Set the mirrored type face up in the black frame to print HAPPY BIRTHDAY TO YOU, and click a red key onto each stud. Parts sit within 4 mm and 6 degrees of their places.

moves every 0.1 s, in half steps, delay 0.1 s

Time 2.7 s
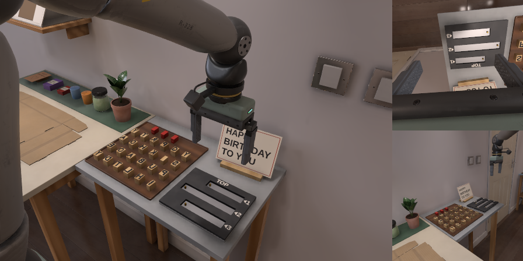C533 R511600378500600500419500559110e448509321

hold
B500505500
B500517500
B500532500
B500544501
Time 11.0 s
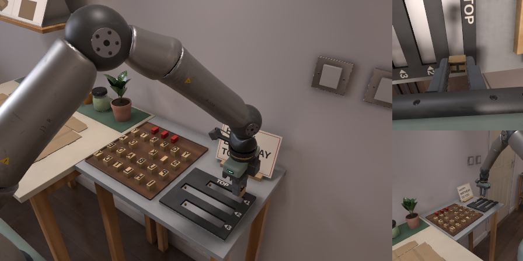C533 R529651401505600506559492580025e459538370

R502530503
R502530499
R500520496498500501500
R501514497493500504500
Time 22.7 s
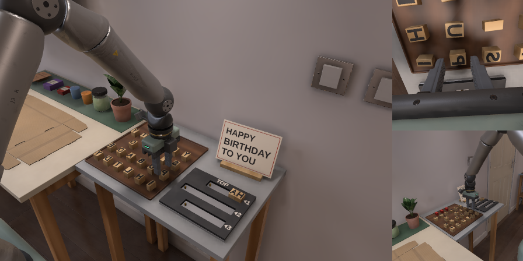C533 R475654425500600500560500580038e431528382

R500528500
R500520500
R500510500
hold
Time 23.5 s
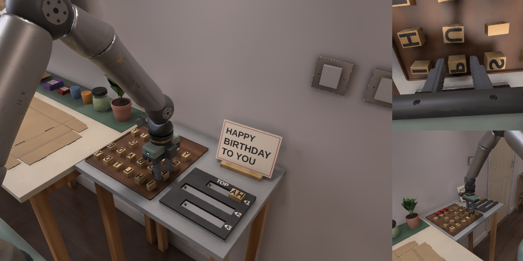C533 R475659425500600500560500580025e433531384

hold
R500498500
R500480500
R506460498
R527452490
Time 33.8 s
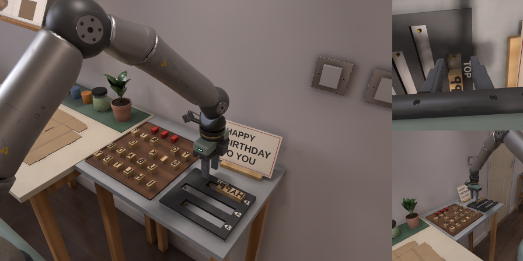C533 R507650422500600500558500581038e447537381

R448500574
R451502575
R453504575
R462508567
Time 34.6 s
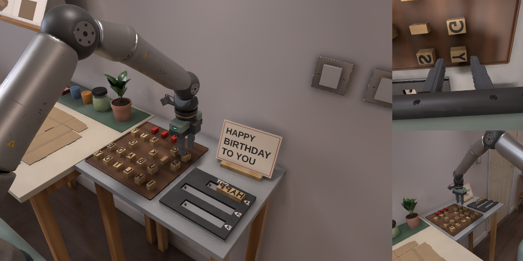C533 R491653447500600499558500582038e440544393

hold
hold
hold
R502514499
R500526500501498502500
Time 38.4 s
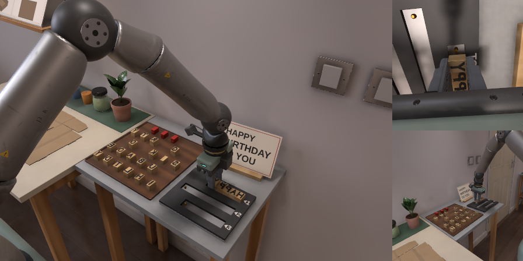C533 R513657413504600505559493581025e453538377

hold
R501502502497500502500
hold
R500498500
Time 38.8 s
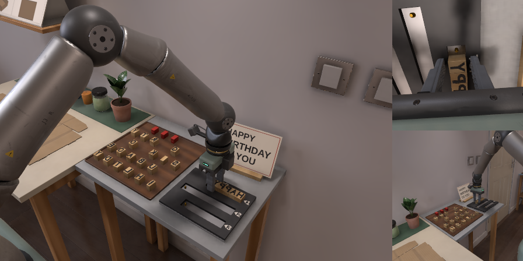C533 R514658413500600500559500581038e454541380

R500482500
R495466503
R471464514500498500500
R444470524
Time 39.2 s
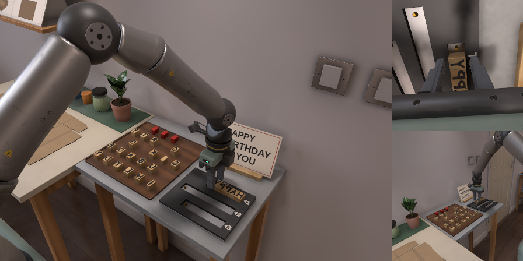C533 R513654414500600500559500581038e450537379

R420482535500498500500
R407492541500496500500
R404498543
R404500543501498502500
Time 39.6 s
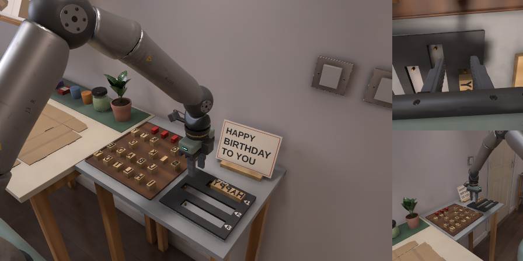C533 R497650420500600500557500582038e442532380

R403500541501496502500
R401500542e455488508
R402502544498498501500e456490509
R407504541500496500500
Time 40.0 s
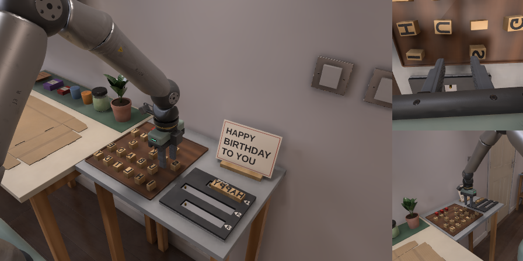C533 R473650431500600500555500584038e428528383

R422508534500496500500
R441512526
R465516516500498500500
R481514507
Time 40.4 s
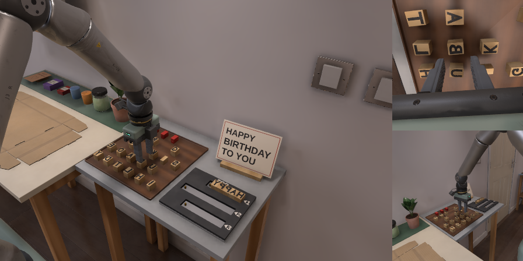C533 R457652438500600500553500585038e422529386

hold
R498502501
hold
hold
R501514502
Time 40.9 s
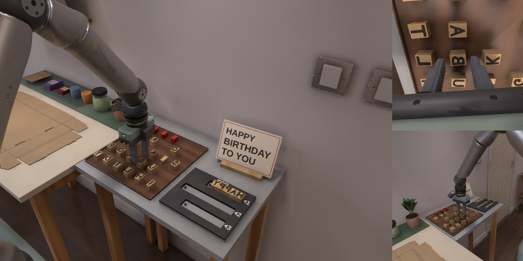C533 R456654439500600500553500585038e421529386

R501526502
R500526500
R500518500
R500512500
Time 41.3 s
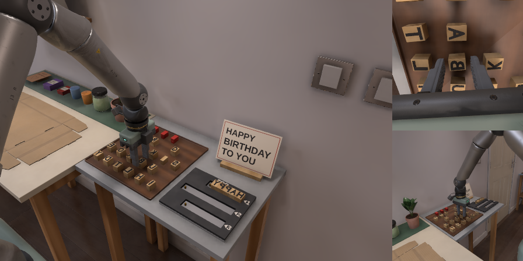C533 R455658439500600500553500585038e423532389

hold
hold
R502500499500500500462
hold
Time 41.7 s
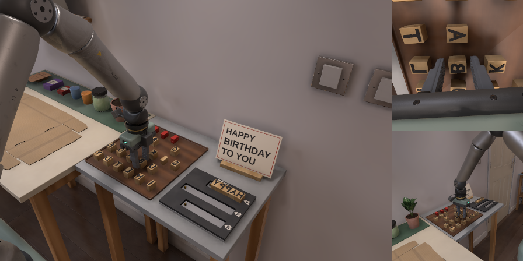C533 R456659439500600500553500585038e423532390

R500500500
hold
R500496500
R500478500
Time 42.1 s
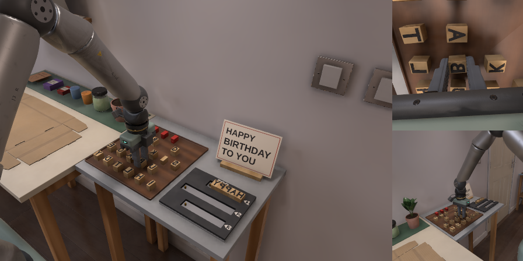C533 R456659439500600500553500585025e423532389

R503460498
R522454483500502500500
R544458469502502499500
R563474454502502499500
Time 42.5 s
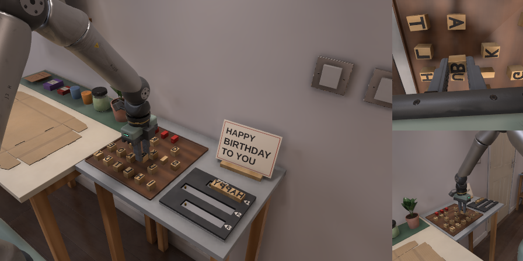C533 R461650435500600501553499584025e423527383

R575488447502502499500
R580496443502502499500
R579498442502502499500
R579500442502502499500
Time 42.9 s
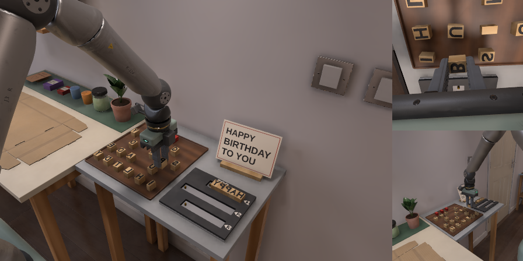C533 R476648424501600502555498584025e429526379

R581500441502504499500
R581500441502502496500
R580500444502502496500
R578500445
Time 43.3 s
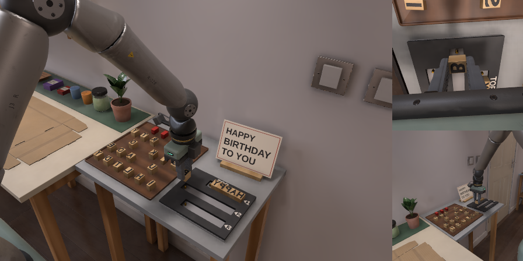C533 R496648410503600504556495583025e440526372

R580500444502502499500
R579502442502502499500
R577504443503502498500
R567506452
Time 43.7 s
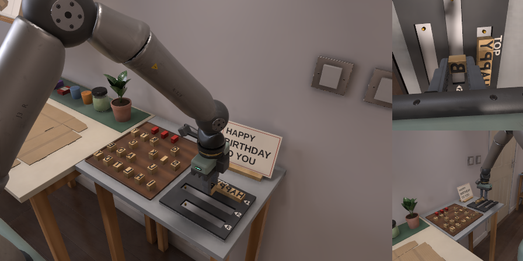C533 R513649397504600505557493582025e450529367

R550510463501504497500
R532512479
R518510488
R508506495502500499500
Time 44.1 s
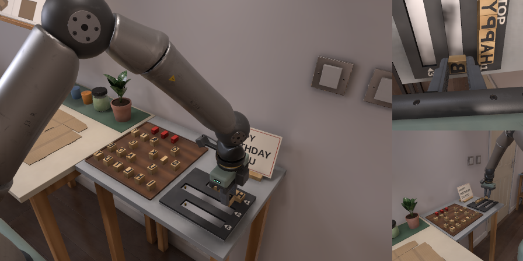C533 R521651391505600506559493581025e455532365

hold
hold
hold
R500516500
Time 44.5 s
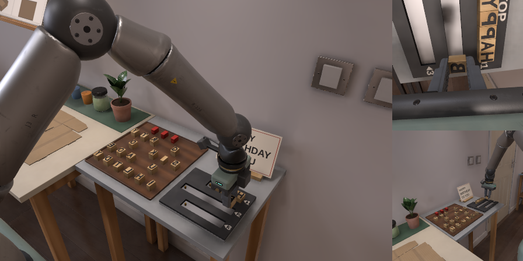C533 R522651391505600506559492581025e455532365

R502530499
R502528496
R500520496498500501500
R502514499493500507500
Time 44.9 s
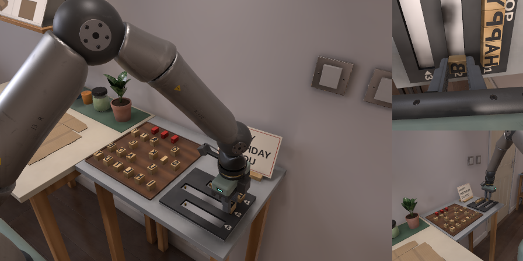C533 R522657390505600506559492581025e458535366

R501512502488500510513
R501508502490500507500
hold
hold
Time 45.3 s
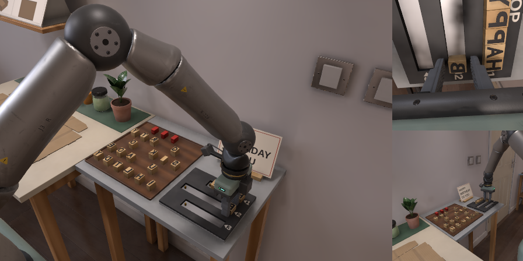C533 R522658391500600500559500581038e459538370

R500496500
R500482500
R494468502
R472464511
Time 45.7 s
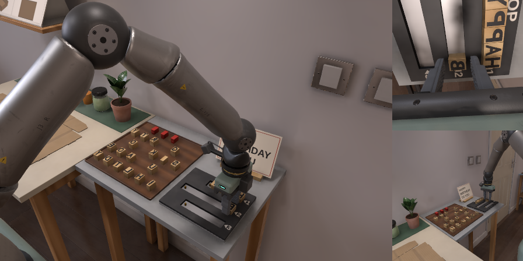C533 R522655391500600500559500581038e458536369

R443470522500502500500
R422482531500504500500
R411492536
R406498539500502500500
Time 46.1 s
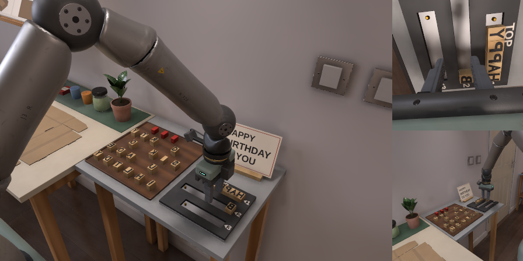C533 R506650397500600500560500580038e447529370

R406500539500504500500
R406500539
R407500541501502502500
R406502539501504502500e457484504
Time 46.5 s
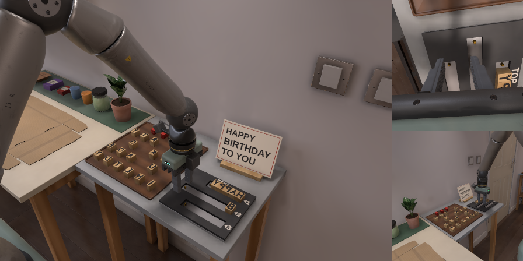C533 R485650406500600500562500578038e435524372

R410504537
R425508532498502501500
R442512525498504501500
R464514514
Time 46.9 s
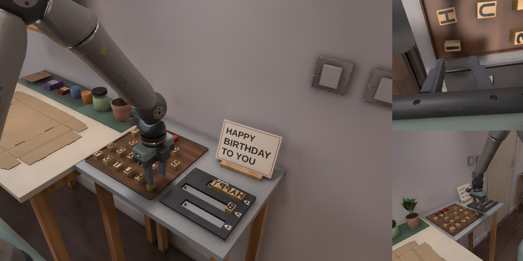C533 R468652413500600499564501577038e427523375

R481512507
R493508504
hold
hold
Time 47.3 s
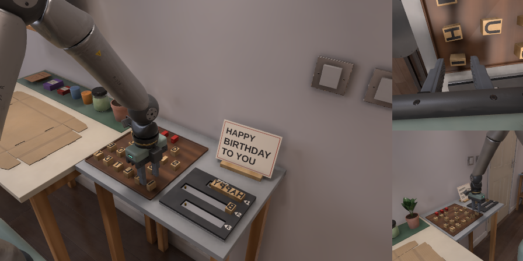C533 R466654414500600500565501576038e426523376

hold
R500512500
R502524499
R502528499
R500522500
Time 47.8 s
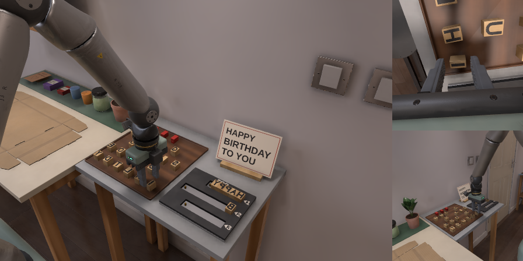C533 R466656414500600500565501576038e427524378

hold
hold
R500500500
R500500500500502500462
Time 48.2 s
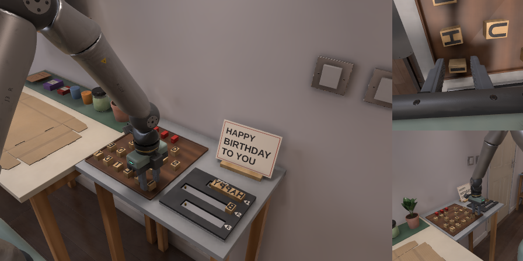C533 R466659414500600500565501576038e429526379

hold
R500500500
hold
R500490500
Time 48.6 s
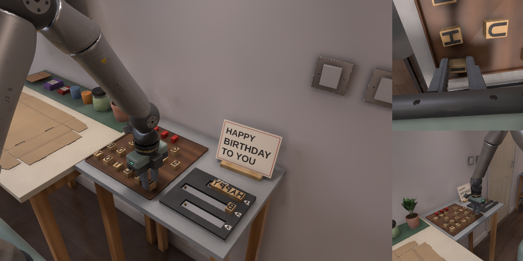C533 R466659414500600500565501576025e429526379

R500468500
R513454494502498499500
R538454485
R563466476502498499500
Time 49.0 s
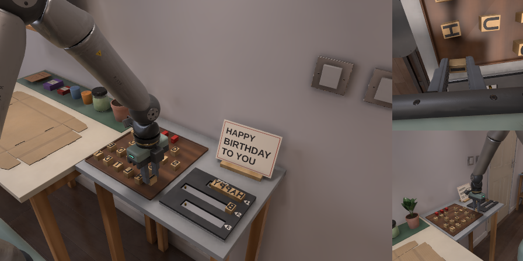C533 R470651413500600500565500576025e427522374

R577482472503496498500
R582494468502496496500
R584498467502496496500
R584500467
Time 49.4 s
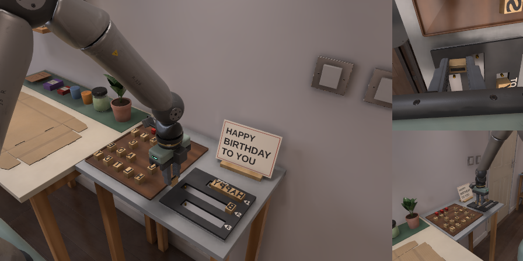C533 R487648406502600502562497578025e435523370

R585500466503498498500
R584502467503496498500
R584500467502496496500
R577504472502498496500
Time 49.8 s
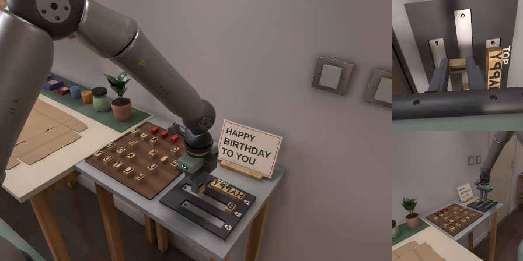C533 R506648399503600504560494580025e445527368

R566508477503498498500
R547512481502496499500
R528512489
R514510496
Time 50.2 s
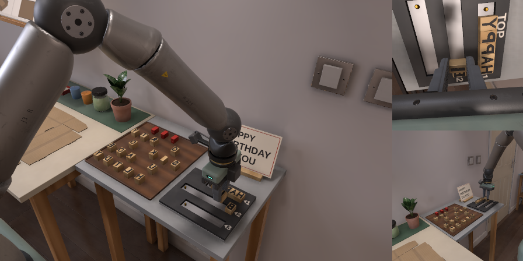C533 R517651394504600506559493581025e453531366

R506504498502500499500
hold
hold
hold
